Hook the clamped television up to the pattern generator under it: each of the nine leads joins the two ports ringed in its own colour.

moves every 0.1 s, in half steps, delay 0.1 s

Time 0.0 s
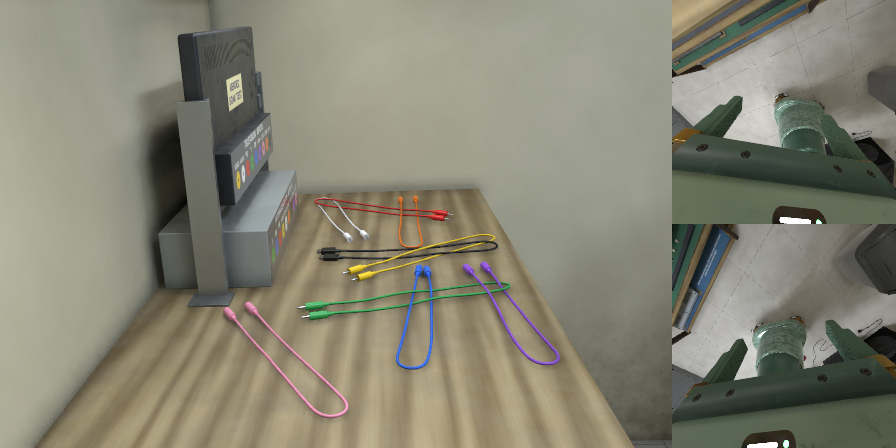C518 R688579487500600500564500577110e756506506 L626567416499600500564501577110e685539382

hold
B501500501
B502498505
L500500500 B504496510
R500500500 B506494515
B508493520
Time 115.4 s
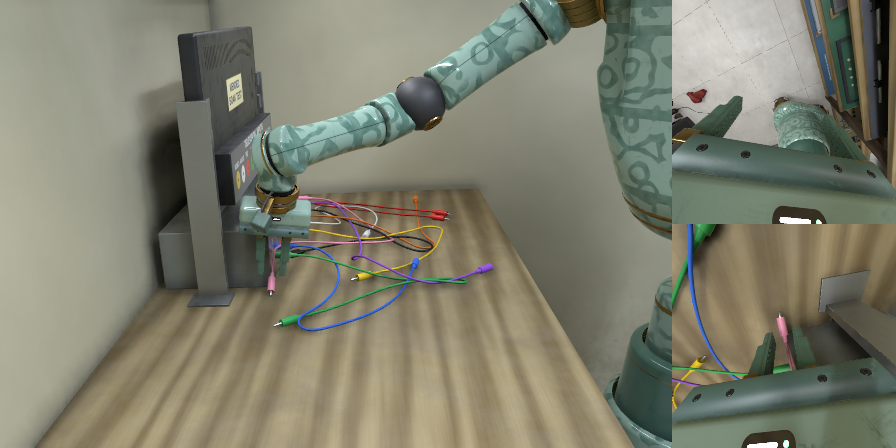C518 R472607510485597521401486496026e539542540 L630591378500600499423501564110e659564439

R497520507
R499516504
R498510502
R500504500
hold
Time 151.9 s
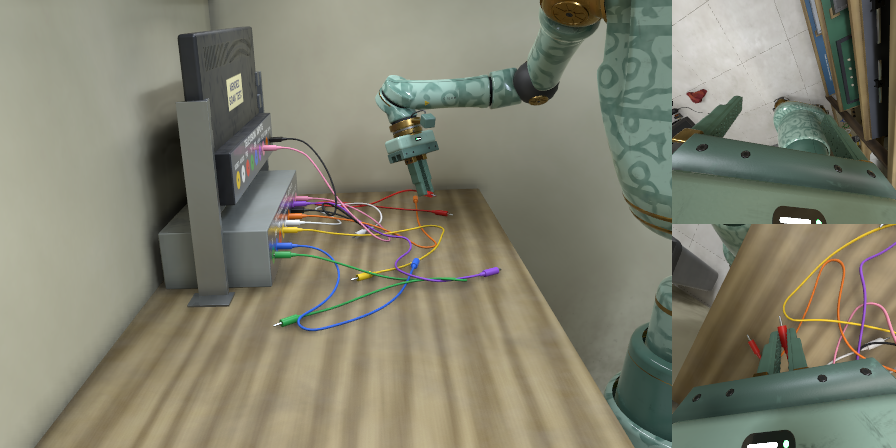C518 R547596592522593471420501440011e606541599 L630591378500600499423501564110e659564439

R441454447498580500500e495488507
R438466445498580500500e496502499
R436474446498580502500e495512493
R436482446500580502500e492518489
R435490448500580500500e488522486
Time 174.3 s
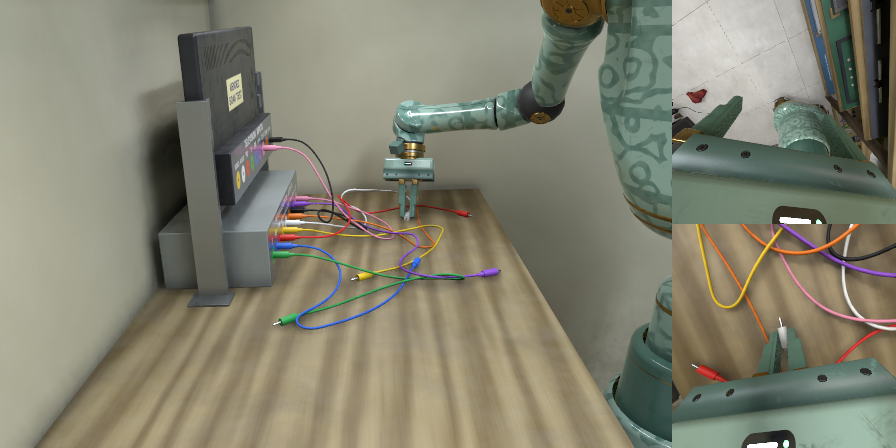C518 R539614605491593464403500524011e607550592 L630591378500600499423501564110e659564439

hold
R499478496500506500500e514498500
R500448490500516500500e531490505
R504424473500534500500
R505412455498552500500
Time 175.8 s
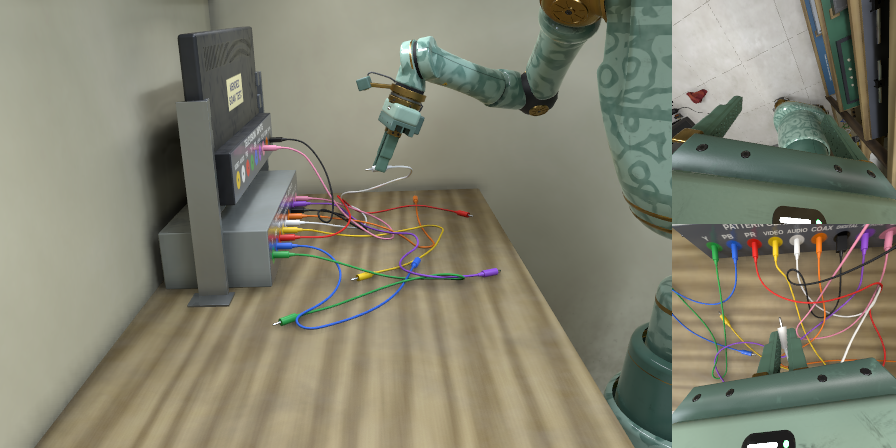C518 R519575562461592498493499600011e605546595 L630591378501600499423501564110e659564439

R397472428498524502500
R390476435498510500500
R385482442
R382488449e387460454
R388494460
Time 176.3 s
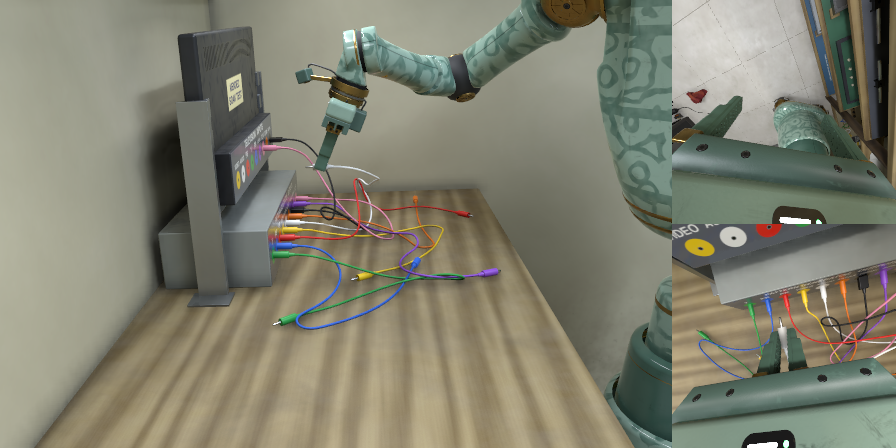C518 R490569544461592504508499600011e566537591 L630591378500600499423501564110e659564439

R398498472
R421504487498500502500
R444506495
R471506499
R490504500
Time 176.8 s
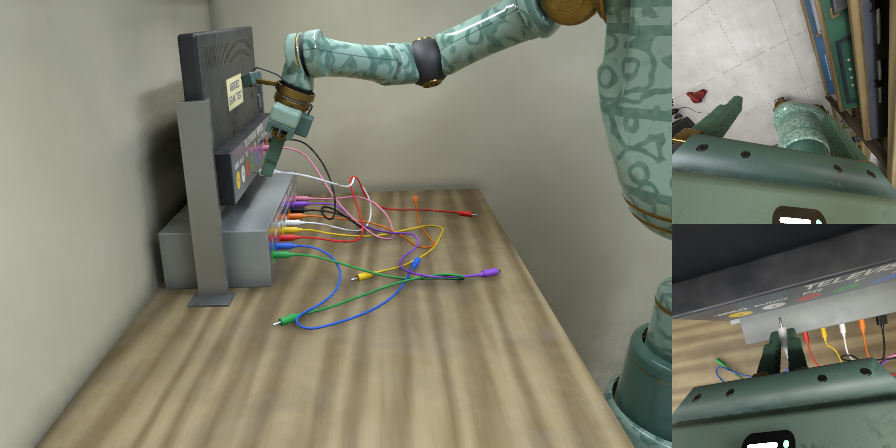C518 R469569539461592504508499600011e547527581 L630591378500600499424501564110e659564439

R498502498
hold
hold
hold
R500498498
R497496496497498496500
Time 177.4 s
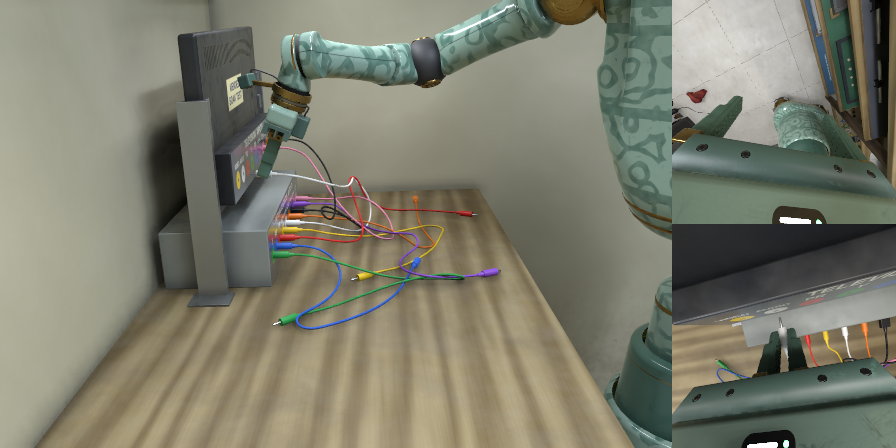C518 R468570538461592503508500600011e547527580 L630591378500600499423501564110e659564439

R493496495
R491498497
R490498500
R490500502
R490498502
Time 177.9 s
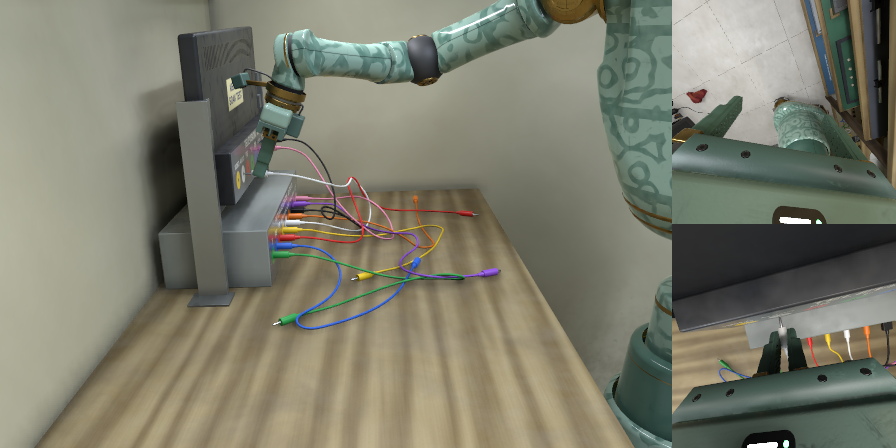C518 R466569538462593502507500600011e545526579 L630591378500600499423501564110e659564439

R490498502
R488498500
R486498500
R486498500
R486498500
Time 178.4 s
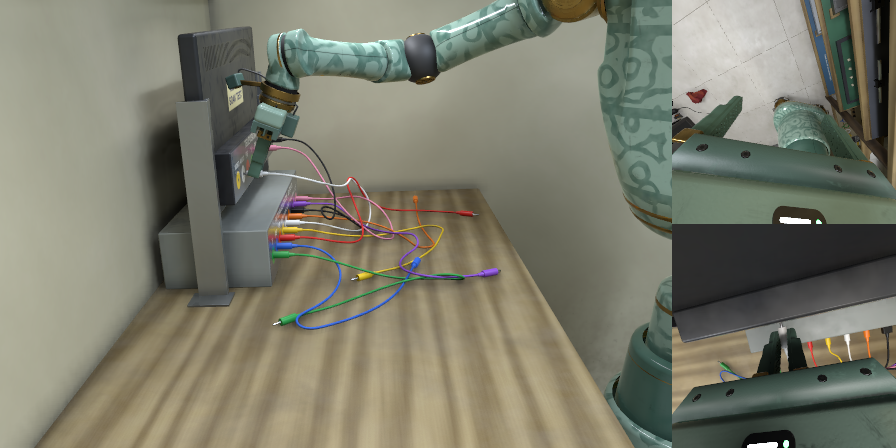C518 R464569538463593502507501600011e544525578 L630591378500600499424501564110e659564439

R482498501
R478498502
R476500502
R476500502
hold
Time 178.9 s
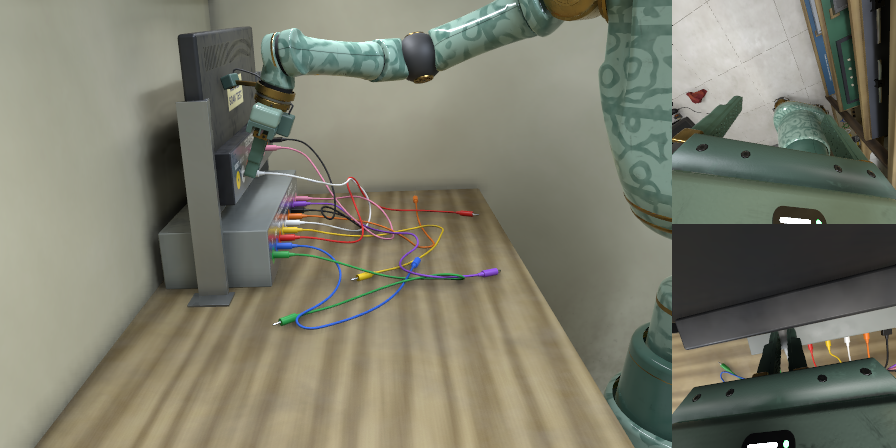C518 R462569538464593502506500600011e542525576 L630591378500600499424501564110e659564439

R484500501
R490500500
R492500501
hold
hold
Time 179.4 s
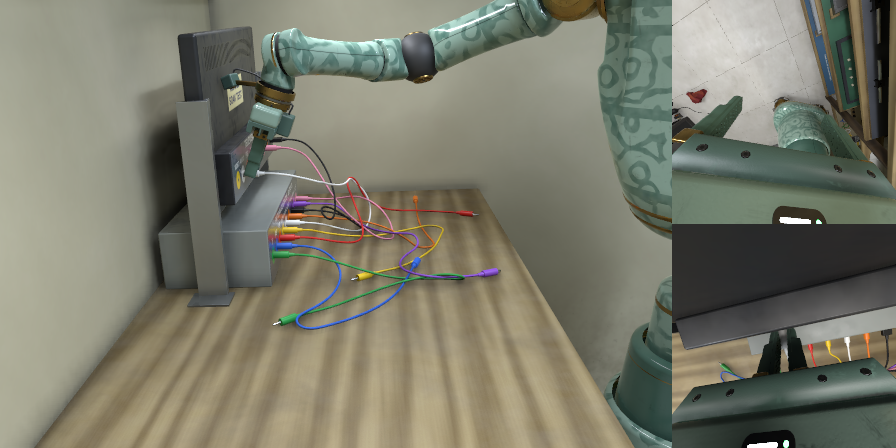C518 R462569538464593502506501600011e543525576 L630591378500600499423501564110e659564439

R492498499501500504500
hold
R498502500500500500500
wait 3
R500500500
hold
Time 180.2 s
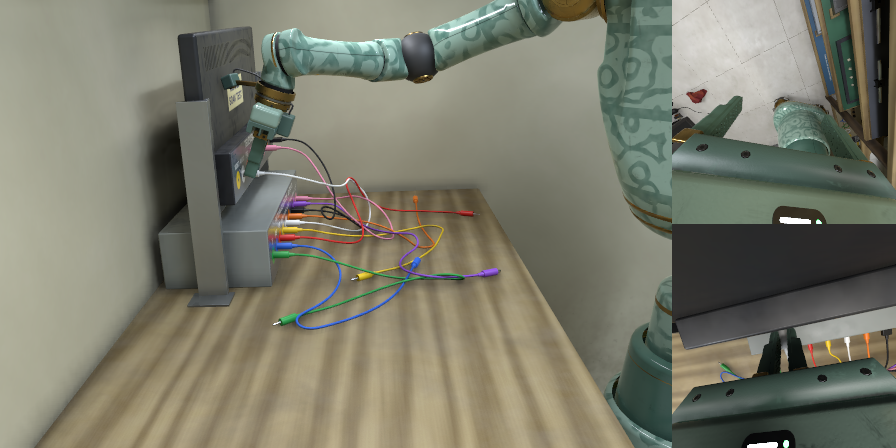C518 R462569538464593502507500600011e543525576 L630591378500600499423501564110e659564439

hold
hold
R500500500500500500512
hold
hold
hold
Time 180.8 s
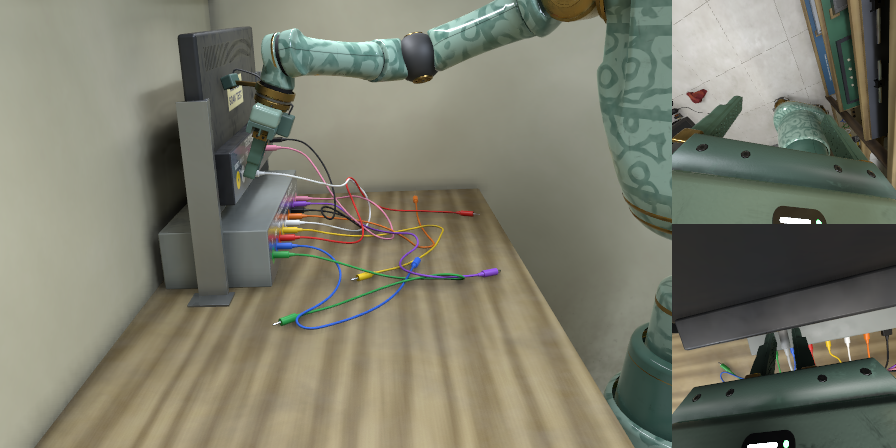C518 R462569538464593502507500600023e543525576 L630591378500600499423501564110e659564439

hold
R508486499500498502500
R518468497501496504500
R539454489501486504500
R563450479500474500497
R584464470500462500500
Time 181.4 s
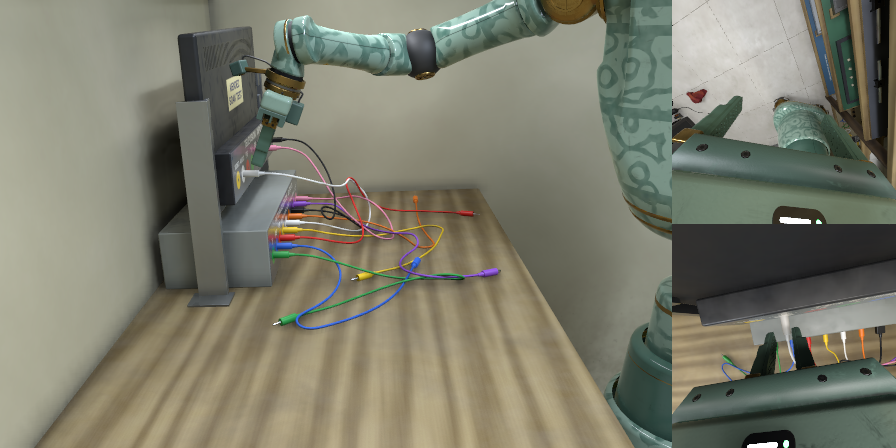C518 R468563537461592500499500600023e545523580 L630591378500600499423501564110e659564439

R595488462502454500500
R596520456502450500500
R591546452502450498500e552560508
R582568454500456498500
R572584456500464500500
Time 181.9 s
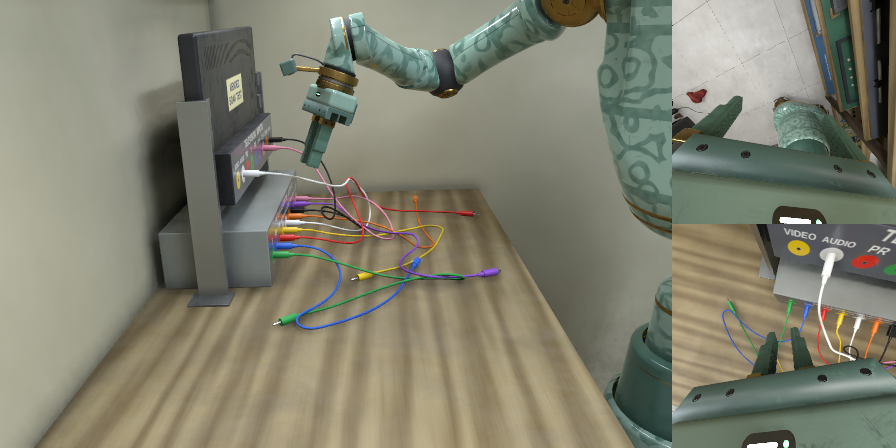C518 R493567525465592484456499590020e559537586 L630591378501600499423501564110e659564439

R562594461500476500500
R551598465500488500500
R537604469e545556476
R522606474498498498500e541556469
R508592485
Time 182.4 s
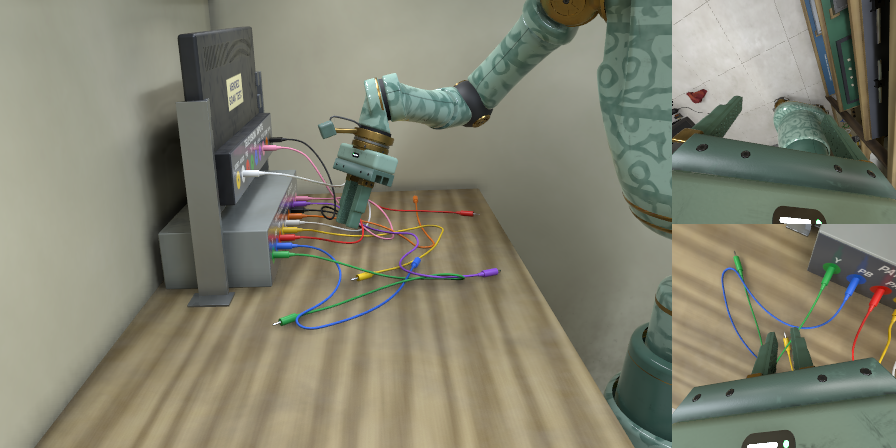C518 R505591517467592481446498584020e569549583 L630591378500600499424501564110e659564439

R495570493500500500500
R493544497
R496518499
hold
R498498502
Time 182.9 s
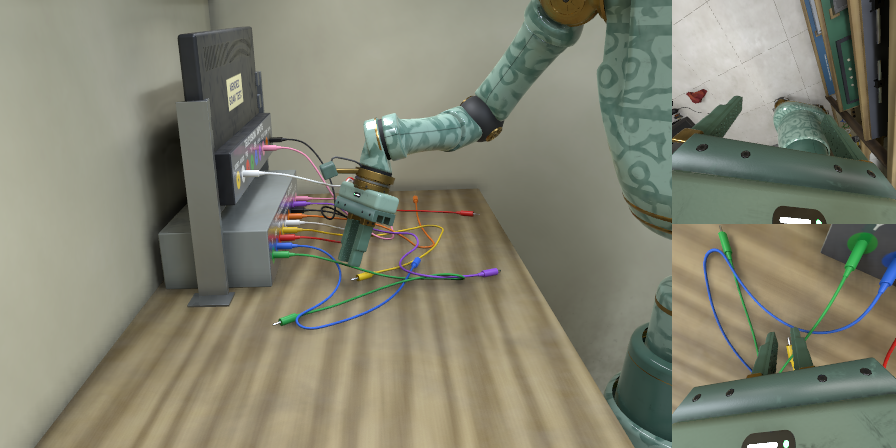C518 R504605515467592480446499584020e573555577 L630591378500600499423501564110e659564439

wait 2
R502500500
R506508499500502498500
R510516498500504498500
R508522501500504498500
R505526505
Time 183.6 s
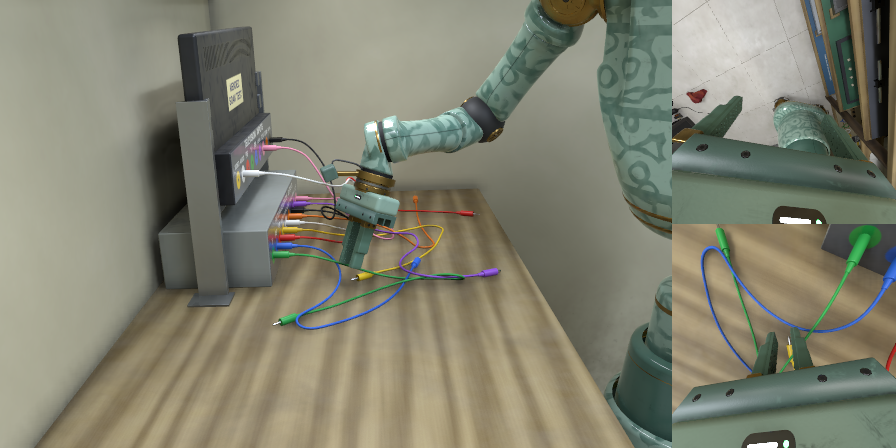C518 R505607515468593481448499585020e574556577 L630591378500600499423501564110e659564439

R504526512
R504524513
R508518511
R512512510
R516506512
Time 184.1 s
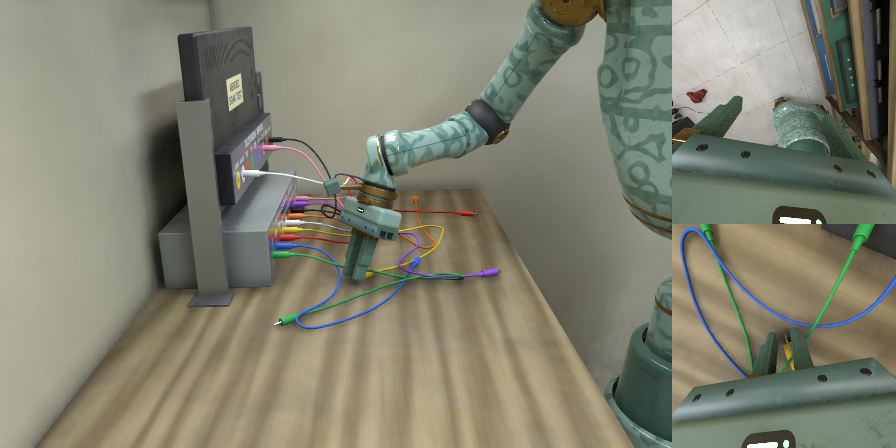C518 R506613517468593481448500585020e577557577 L630591378500600499423501564110e659564439

R520502511
R518500509
R516500510
R509502507
R507502503
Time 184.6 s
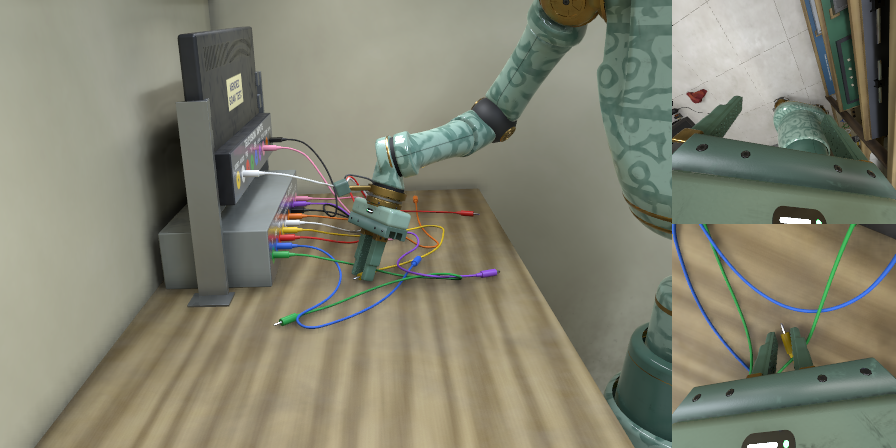C518 R510613520468593481448500585020e580556580 L630591378500600499423501564110e659564439

hold
hold
R502502502500500500480
hold
hold
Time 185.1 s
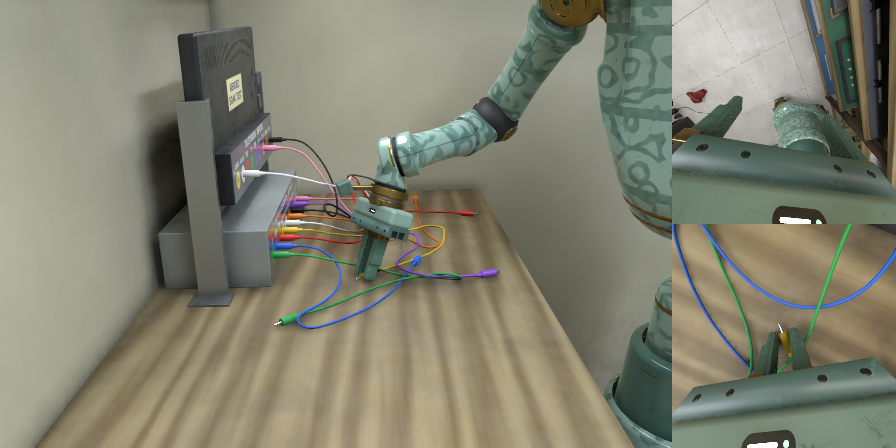C518 R511614520467593480448500585011e581556581 L630591378500600499423501564110e659564439

hold
hold
hold
R500502500500500500510
R500502500500500500508
R500502500
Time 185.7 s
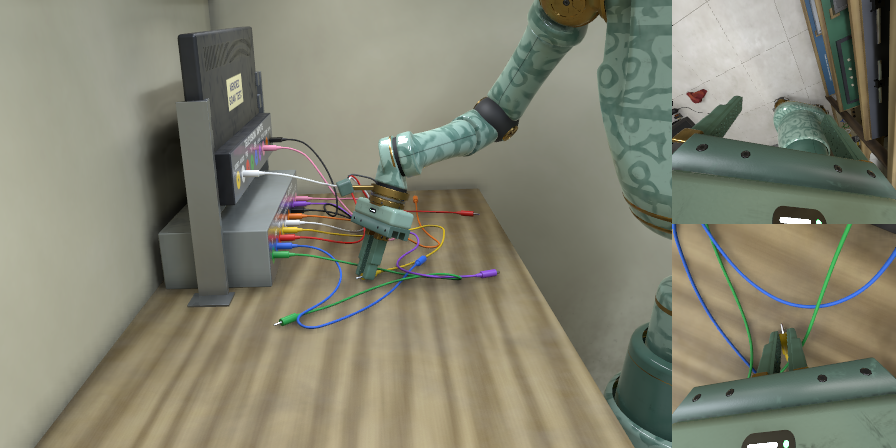C518 R511614521467593481448500585019e581556581 L630591378500600499423501564110e659564439

hold
R500502502
R505500503
R509500505
R513500508
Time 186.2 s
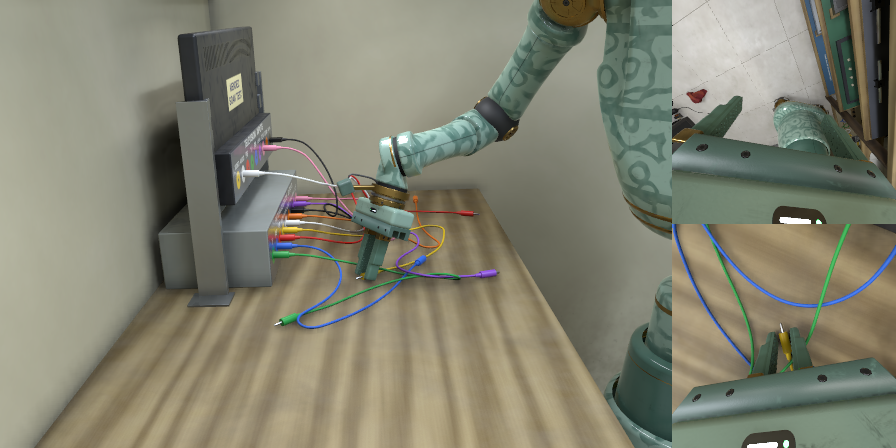C518 R511614521467592480448500585019e582556581 L630591378500600499423501564110e659564439

R512500508
R507502505
R504502501
hold
R502502502500500498481
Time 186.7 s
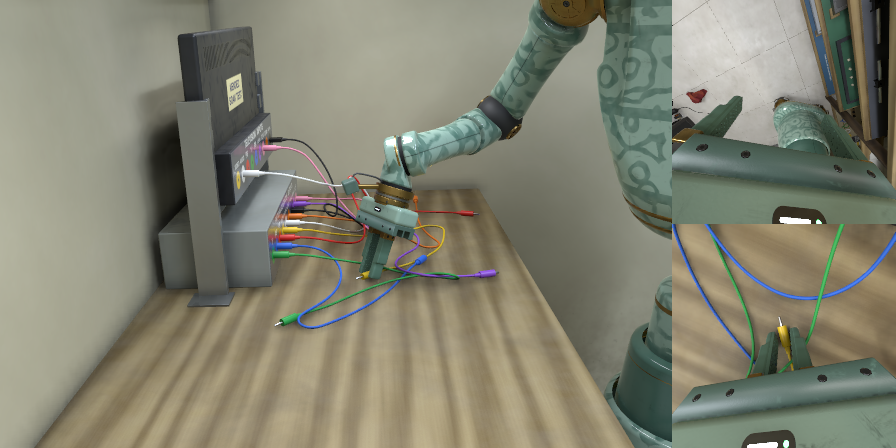C518 R513614522467592480448500585019e583556582 L630591378500600499423501564110e659564439

hold
hold
hold
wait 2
R480492489
R458478477
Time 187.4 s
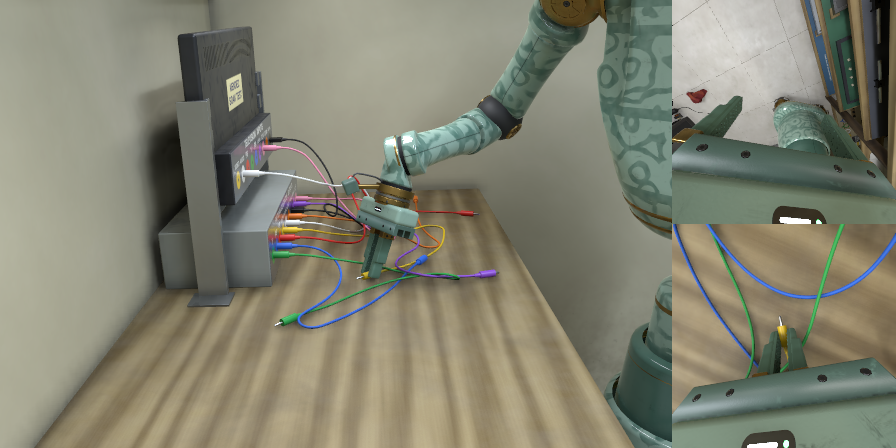C518 R513614522468592480448500585011e582556582 L630591378500600499423501564110e659564439

R435454462502502500500
R428432459502506500500e426496458
R432408467500518500500
R442392479500532500500
R454384502502542500500
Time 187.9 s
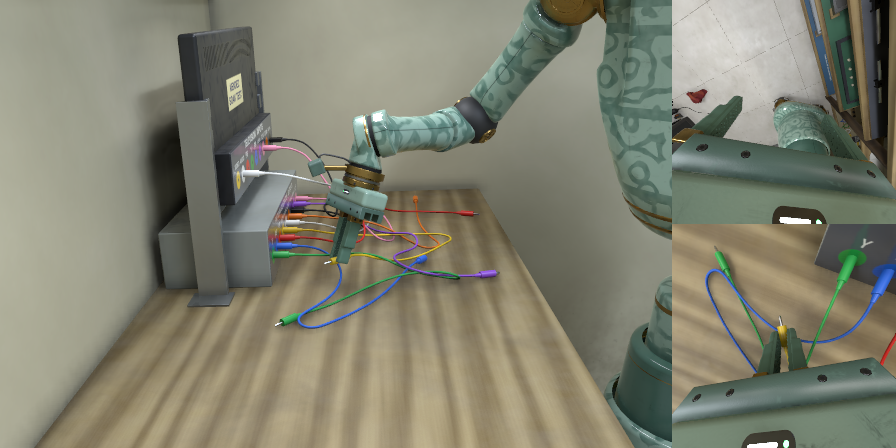C518 R497597513467593483456500590011e564554572 L630591378500600499423501564110e659564439

R459384521502550498500
R450394541502552498500
R438410553502550498500
R425440551500540498500
R418470542500526500500e460472476
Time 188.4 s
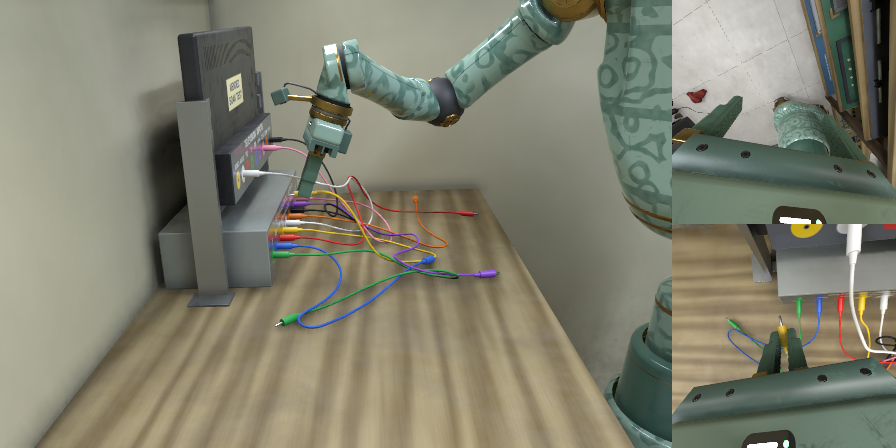C518 R485572520465594498494499600011e551544570 L630591378500600499423501564110e659564439

R428494528
R446504517
R471506507500500502500
hold
hold
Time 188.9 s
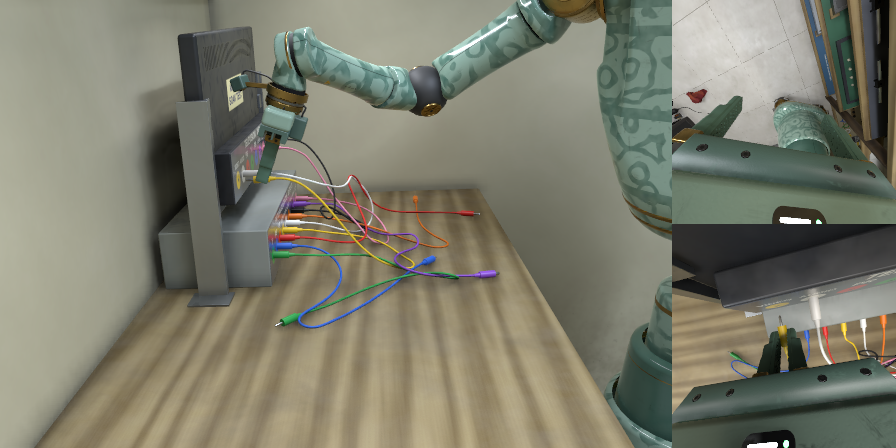C518 R468569526465594503506499600011e544539565 L630591378500600499423501564110e659564439

hold
R500500500
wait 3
R498498500
R494496503500502498500
R492494503498502498500
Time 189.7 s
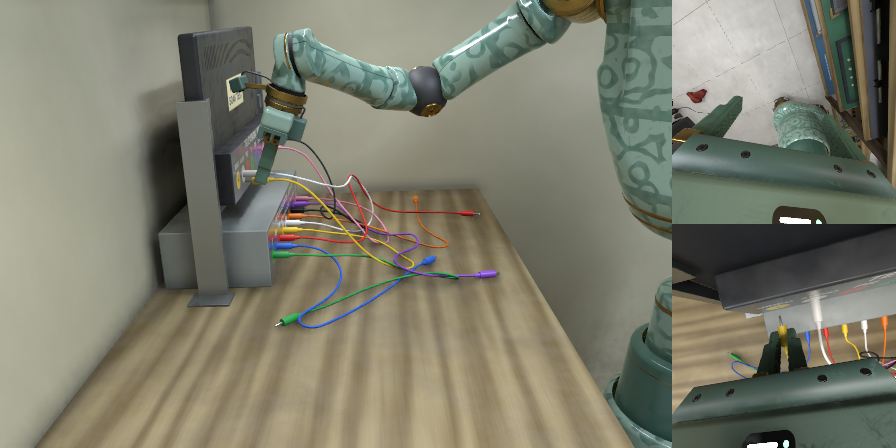C518 R468570526465594503506499600011e544539565 L630591378500600499423501564110e659564439

R490496502
R490498502
R490498502
R490498502
R490500502
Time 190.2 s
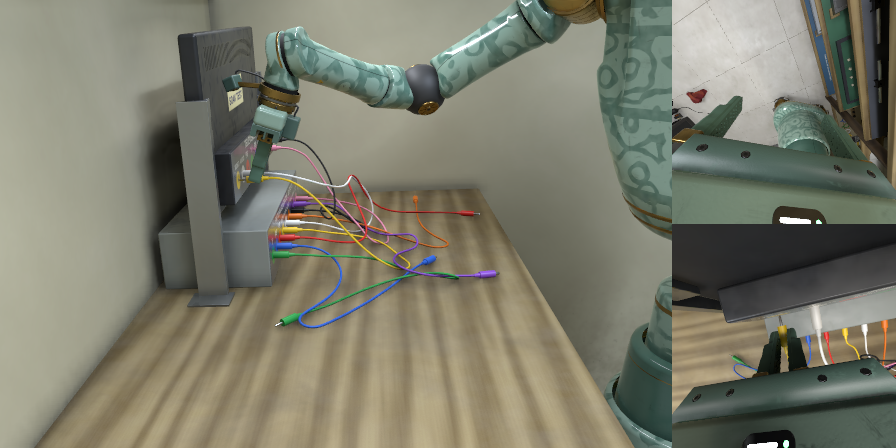C518 R466569527466594502506500600011e543538563 L630591378500600499423501564110e659564439

R488500502
R488500502
R488500502
R488500502
R484500503
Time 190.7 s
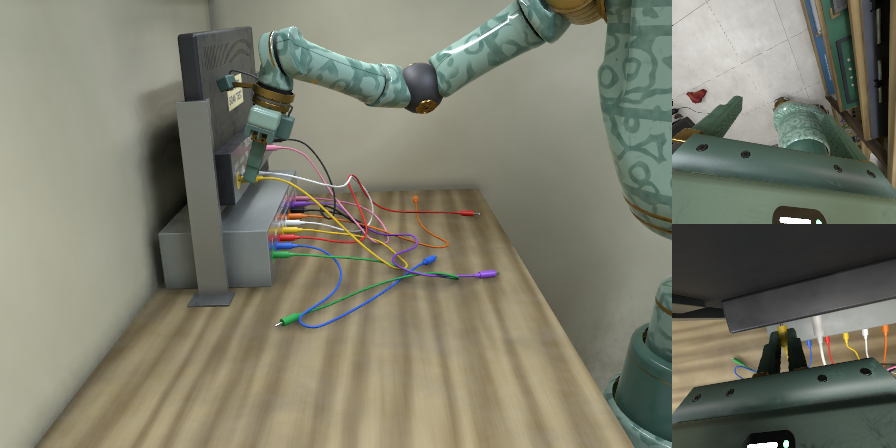C518 R463569526466594502506500600011e541537561 L630591378500600499423501564110e659564439

R482500503
R478500504
R476500504
R476500504
R481500505
